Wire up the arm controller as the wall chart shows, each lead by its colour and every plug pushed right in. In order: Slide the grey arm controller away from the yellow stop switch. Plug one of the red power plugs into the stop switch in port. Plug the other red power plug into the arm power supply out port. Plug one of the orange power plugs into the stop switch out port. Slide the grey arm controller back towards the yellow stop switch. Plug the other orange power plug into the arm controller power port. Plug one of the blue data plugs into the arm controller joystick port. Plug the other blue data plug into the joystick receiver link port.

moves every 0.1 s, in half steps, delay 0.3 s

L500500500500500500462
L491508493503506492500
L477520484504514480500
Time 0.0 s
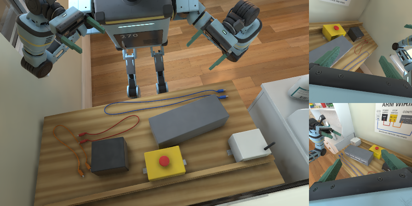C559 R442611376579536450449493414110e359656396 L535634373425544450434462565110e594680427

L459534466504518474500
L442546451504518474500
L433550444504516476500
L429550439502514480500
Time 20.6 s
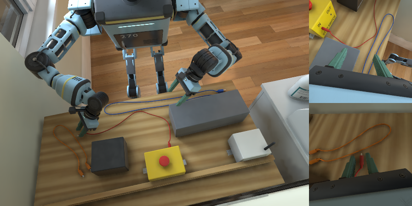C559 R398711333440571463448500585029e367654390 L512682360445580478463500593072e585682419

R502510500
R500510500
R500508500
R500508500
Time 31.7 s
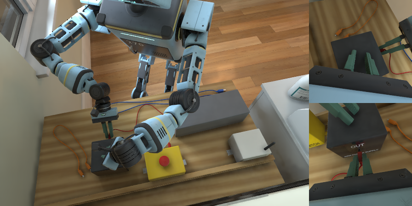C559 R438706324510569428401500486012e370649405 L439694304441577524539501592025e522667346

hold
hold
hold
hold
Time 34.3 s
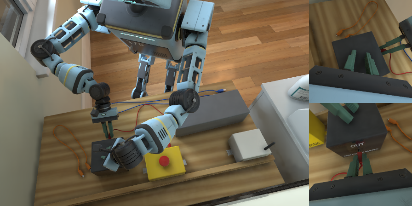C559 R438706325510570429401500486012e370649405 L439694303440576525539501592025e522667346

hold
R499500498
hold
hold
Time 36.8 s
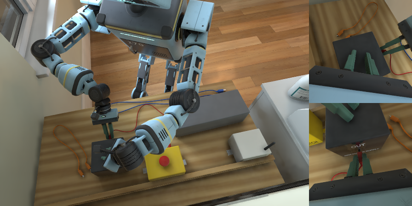C559 R438707324509574434401500486012e372648403 L439694302439575525539501592025e522667346

R498502505 L500516500
R495506504 L500520500
hold
hold
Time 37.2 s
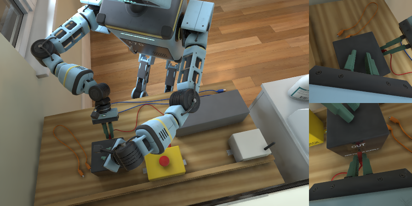C559 R438706324510573432401500486012e371649404 L439694302439575524539502592025e523667346

R500502500
hold
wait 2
R499502496 L500524500
R499504492503500501500 L500526500
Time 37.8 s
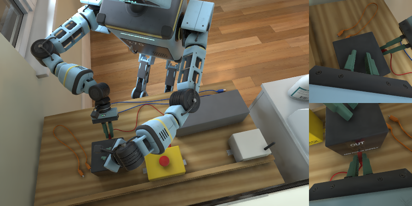C559 R438707325510573432401500486012e371649404 L439694302438575525539501592025e523667346

R500506489 L500530500
R500504487 L500534500
R500502487 L500536500501500496500
R501502485
R500502483
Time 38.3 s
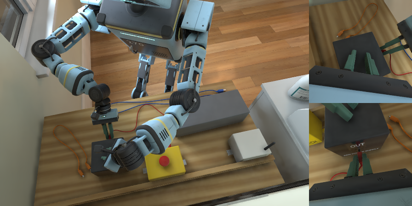C559 R438707324509574433401499486012e372649403 L439694302438574525539502592025e523668346

R501502480
R500502477
R501502474
R502502470
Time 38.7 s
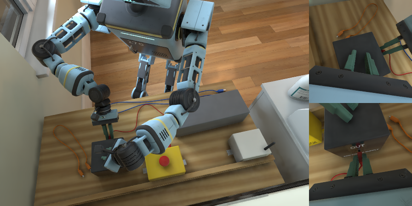C559 R438707323509574434401499486012e372649403 L439694302438574525539502592025e522667346

R500504494500500500500 L500506494500500500500
R498504494497500499500
hold
L499506498499500498500
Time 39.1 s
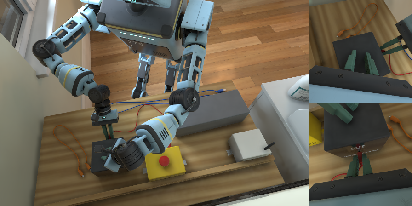C559 R438707322509575435401499486012e373649402 L439694302438574525539502592025e522667346

hold
hold
hold
R499502496498500501500 L499508498
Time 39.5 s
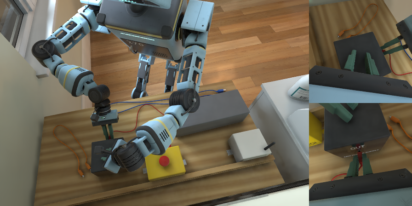C559 R438707322509574434401500486012e372649403 L439694302438574525539501592025e522667346

L499512498
R498500494 L500514500
L499518498
R498500490 L499518498
R499500485
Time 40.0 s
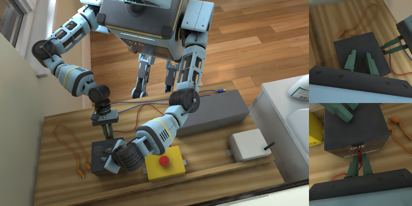C559 R438707322509574434401499486012e372649403 L439694302437574525539502592025e522667346

R499500481
R500500477
R500500472
R500500472
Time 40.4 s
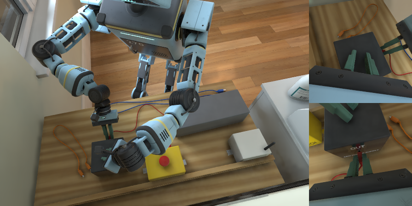C559 R438707322509575434401499486012e373649403 L439694302437574525539502592025e522667346

R500500472
R503500473
R502500471
R501504496500500500500 L501504496500500500500
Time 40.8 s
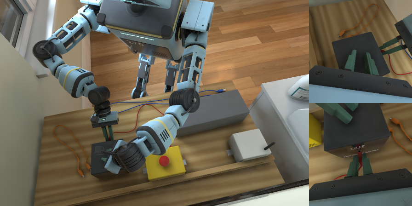C559 R438707320509575435401499486012e374649402 L439694301437574524538502592024e522667346

R499502498497500499500
hold
R500500500500500500500
hold
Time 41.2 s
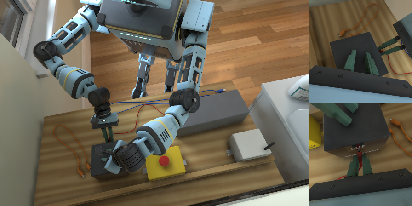C559 R438707319508575434401499486012e374649401 L440694301437574524538502592026e523667346

hold
R500500500497500499500 L500506500
R500502500490500497500 L500512500
R498502501484500497500 L500520500
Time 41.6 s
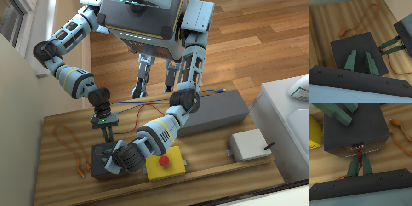C559 R438707319509575434401499486012e374650401 L440694301437574524538502592025e523667346

L500528500
L500536500
R501500497 L500540500
R502500493 L500544500
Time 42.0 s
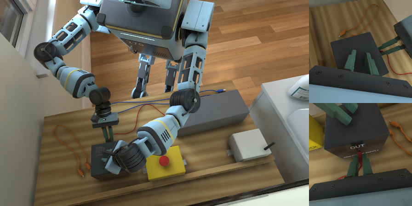C559 R438708319510569428401500486012e372653403 L440694301436573524538503592025e523667346

R500500489
R501500485
R502500482
R501502478
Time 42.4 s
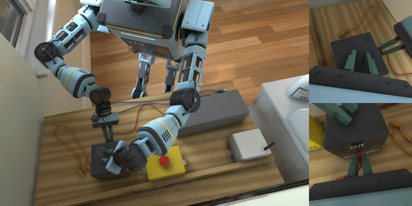C559 R438708319509570429401499487012e373653403 L440694301435572524538503592025e523667346

hold
hold
hold
hold
hold
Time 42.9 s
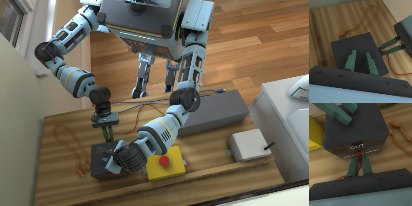C559 R438708319509570429401500487012e373653403 L440694301435572524538503592025e523667346

R500500489504500501500
R499496498513500502500
R499496498520500501500e514466486
R499496498522500503500
R500496494513498502500
R500498489
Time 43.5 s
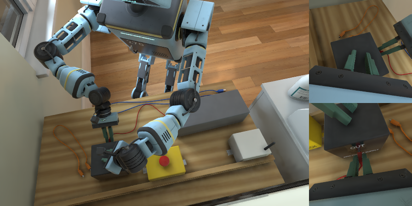C559 R438707319508575435401500487012e375648401 L440694301435572525538503592025e523667346

R501500485
R501500480
R502500476
R501500474497500499500
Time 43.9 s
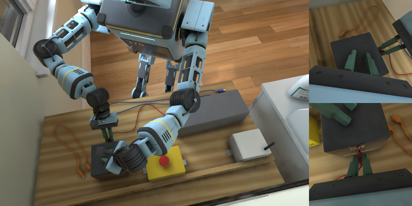C559 R438707319508581442401500486012e377646399 L440694301435572525538503592025e523667346

R502500471
R502500476
hold
R501502474
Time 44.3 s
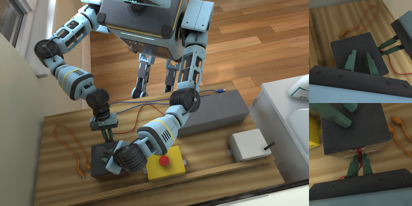C559 R438707318508582443401500486012e378646399 L440694301435572524538503592025e523667346

hold
hold
R500500487 L498520501
R497498499493500498513 L498500501
R498498501496500499500 L498496501
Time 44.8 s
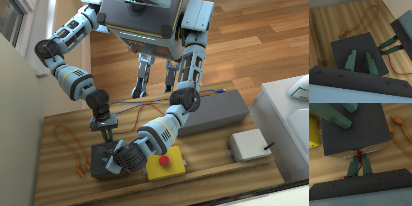C559 R438707318507582444401500486012e378646398 L440694301435572524538503592025e523667346

L499494503
hold
L500498500
hold
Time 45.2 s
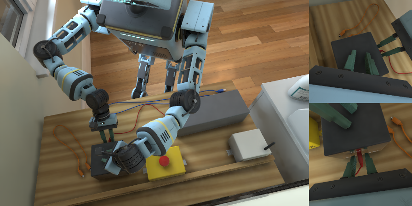C559 R438706318508581442401500486025e377646399 L440694300437574524538502592025e523667345

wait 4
R501502502
hold
hold
hold
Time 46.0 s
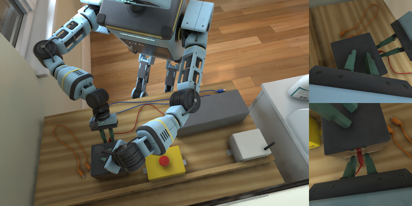C559 R438706318508581442401500486025e377646399 L439693301437574524538502592025e523667345

R495466504497494499500 L506482498
R489430506496488499500 L511462496
R480412503496484499500e469452526 L513450495
R473412497493480498500e470452528 L513450495
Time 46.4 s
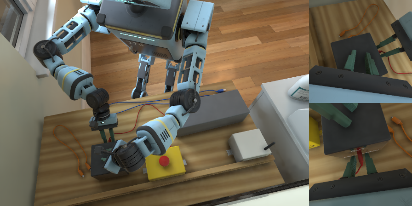C559 R438706319508581442401500486025e377646399 L439693301437574524538502592025e523667345

R463420480492476496500e472466527 L513456495
R452436462492474496500e478488521 L509466495
R445456443492476496500 L505482496
R442484434492476496500
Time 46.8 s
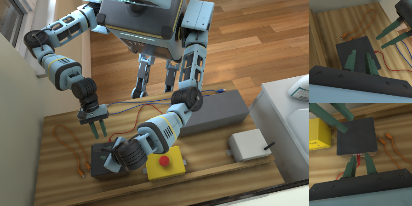C559 R433687318517578439404500472025e370637405 L442682300437574524538502592025e524662344

R444512429492476496500 L500500500
R448534434490476495521
R461556446490474495500
R475576460492474496500
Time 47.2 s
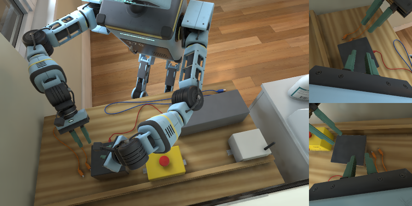C559 R421679305531574440411500455025e368638407 L443679299437574524538502592025e525660343

R492590477492478496500
R503592490492482496500
R508582499494484496500
R510564503495488498500
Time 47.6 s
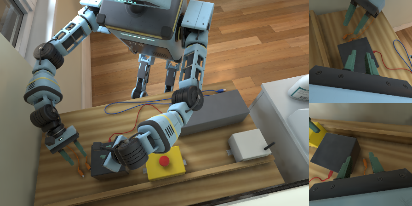C559 R413693295545569443421501439046e374652402 L443679299437574524538502592025e525660343

R505536502
R501512502
hold
hold
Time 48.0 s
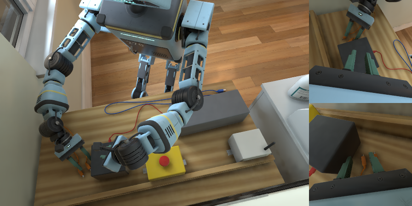C559 R415710294552565445428500431046e379666401 L443679299437574524538502592025e525660343

R500500500502500499478
R499504498
R497508497501502502500
R496510499
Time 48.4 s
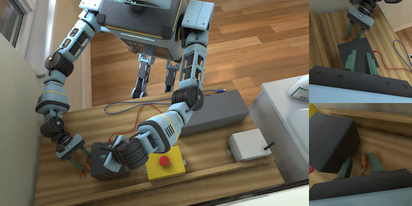C559 R415710295552566445427500431043e379666401 L443679299437574524538502592025e525660343

R496510499501502502500
R495510498
R499510498502502499500
R500510500
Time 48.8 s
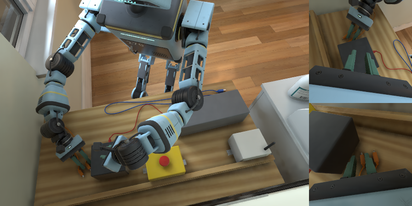C559 R414712294551567445427500432024e380666401 L443679299437574524538502592025e525660343

R500510500
R499510498
R500508500
R500508500
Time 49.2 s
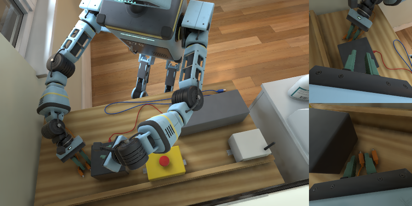C559 R414714294550567445426500433024e381667400 L443679299437574524538502592025e525660343

R498508501
R500508500
R500508500
R500510500
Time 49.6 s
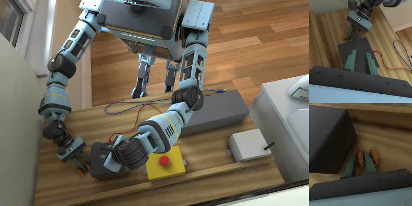C559 R414716294550567445426500433024e382668400 L443679299437574524538502592025e525660343

R500514500
R500502500
hold
hold
hold
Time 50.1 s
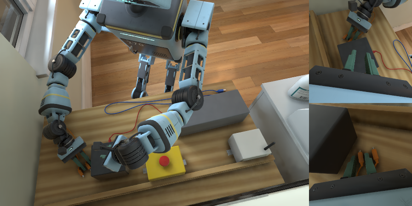C559 R414716294550566445426500433023e382668400 L443679299437574524538502592025e525660343

hold
hold
R500502500500500500476
hold
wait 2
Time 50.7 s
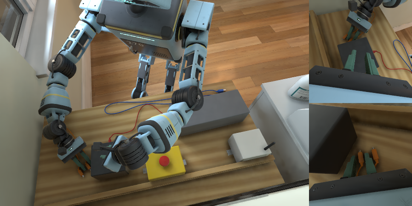C559 R414716294550567445426500433024e382668400 L443679299437574524538502592025e525660343

hold
hold
R495468515500508500500
R489434529500516500500
R486414537500522500500
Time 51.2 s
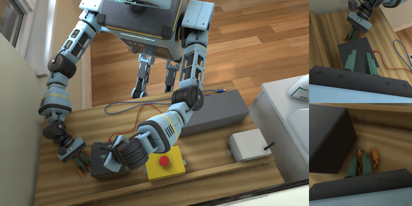C559 R413716294550567445426500433011e381668400 L443679299437574524538502592025e525660343

R487414541500526500500
R485416540500528500500
R485422540499532498500
R485434535499534498500
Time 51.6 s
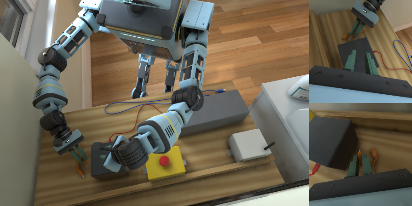C559 R412704299544567439419500441011e370660407 L443679299437574524538502592025e525660343

R487450528502534499500
R488470519502534499500
R490484512499532498500
R494494507497520499500
